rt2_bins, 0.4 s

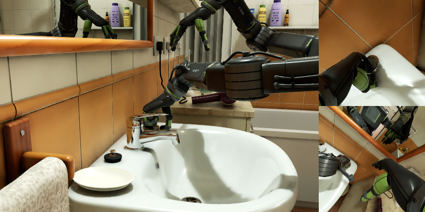R 518 -239 268, 0 0 -100, 100 0 0, 96, tips 15 -12 123, 21 106 124, 4 106 125, -13 107 122, -28 104 102. L 608 -118 -4, 0 0 -100, -100 8 0, 11, tips 17 -28 106, 18 -66 107, 6 -43 75, -10 -40 66, -22 -39 60. Camera 406 804 282, 20 -96 -21, -98 -21 1

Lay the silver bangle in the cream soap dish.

0 128 128 128 128 128 128 0 128 128 128 128 128 128 128 128 128 128 128 128 128 128 128 128 128 128 128 128 128 244 128 124 128 129 132 128 128 128 128 128 128 128 128 128 128
